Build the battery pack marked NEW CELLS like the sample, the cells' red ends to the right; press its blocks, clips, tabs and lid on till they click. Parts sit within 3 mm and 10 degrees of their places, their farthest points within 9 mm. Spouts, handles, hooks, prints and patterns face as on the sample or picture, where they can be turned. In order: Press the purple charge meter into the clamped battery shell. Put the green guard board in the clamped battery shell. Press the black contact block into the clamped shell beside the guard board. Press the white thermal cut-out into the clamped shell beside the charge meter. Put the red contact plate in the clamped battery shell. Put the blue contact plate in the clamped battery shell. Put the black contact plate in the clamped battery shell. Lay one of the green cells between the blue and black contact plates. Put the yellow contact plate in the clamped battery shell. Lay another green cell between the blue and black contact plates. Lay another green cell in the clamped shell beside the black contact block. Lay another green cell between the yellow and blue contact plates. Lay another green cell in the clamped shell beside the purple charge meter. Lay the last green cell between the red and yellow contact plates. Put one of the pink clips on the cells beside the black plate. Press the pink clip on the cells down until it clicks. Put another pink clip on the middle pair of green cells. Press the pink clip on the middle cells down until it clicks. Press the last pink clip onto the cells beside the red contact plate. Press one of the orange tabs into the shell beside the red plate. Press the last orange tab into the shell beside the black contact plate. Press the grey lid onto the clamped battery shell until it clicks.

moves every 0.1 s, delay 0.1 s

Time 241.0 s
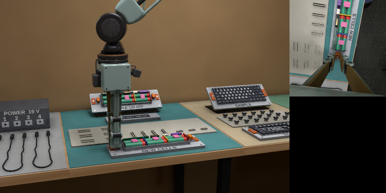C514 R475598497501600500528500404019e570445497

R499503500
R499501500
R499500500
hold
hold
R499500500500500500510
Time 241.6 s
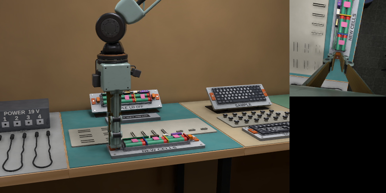C514 R475598497500600500528500404019e571445497

R499500500500500500509
hold
hold
hold
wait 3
R500494500500500500540
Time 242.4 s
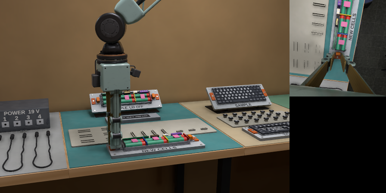C514 R474597497500600500528500404028e570445497

R501487503500500500540
R503482518500500500540
R505484535500500500540
R507490549499500500530
R508495555
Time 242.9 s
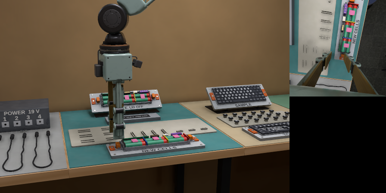C514 R476590510500600500528500404071e574440504

R509498559
R509499559
R509500560
R508501559
R508501559
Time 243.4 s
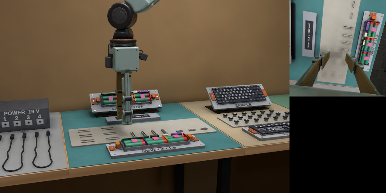C514 R481590541500600498528498404072e577440522

R509500559
R509501558
R508502555
R507506547
R506509537
